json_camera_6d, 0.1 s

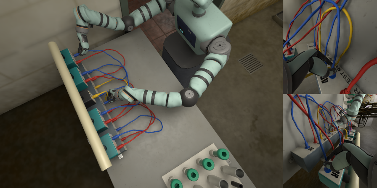R -347 -231 842, -64 48 60, 50 85 -15, 0, tips 14 31 103, 15 47 104, 6 37 59. L -196 40 901, -54 65 53, 49 76 -43, 1, tips 13 -30 104, 13 -50 105, 5 -37 62. Base. Camera 912, -2 -34 -94
{"right": {"position": [-0.347, -0.231, 0.842], "rotation": [0.581, -0.199, 0.789, 0.500, 0.853, -0.152], "gripper": 0.000, "thumb": [0.014, 0.031, 0.103], "index": [0.015, 0.047, 0.104], "middle": [0.006, 0.037, 0.059]}, "left": {"position": [-0.196, 0.040, 0.901], "rotation": [0.687, -0.027, 0.726, 0.486, 0.759, -0.433], "gripper": 0.001, "thumb": [0.013, -0.030, 0.104], "index": [0.013, -0.050, 0.105], "middle": [0.005, -0.037, 0.062]}, "base": [0.000, 0.000, 0.000]}

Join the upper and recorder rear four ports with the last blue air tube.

{"right": {"position": [-0.353, -0.228, 0.842], "rotation": [0.581, -0.198, 0.789, 0.499, 0.853, -0.153], "gripper": 0.000, "thumb": [0.015, 0.051, 0.095], "index": [0.017, 0.027, 0.094], "middle": [0.006, 0.037, 0.056]}, "left": {"position": [-0.200, 0.044, 0.901], "rotation": [0.688, -0.027, 0.725, 0.487, 0.759, -0.433], "gripper": 0.000, "thumb": [0.014, -0.044, 0.099], "index": [0.015, -0.035, 0.099], "middle": [0.005, -0.037, 0.060]}, "base": [0.000, 0.000, 0.000]}
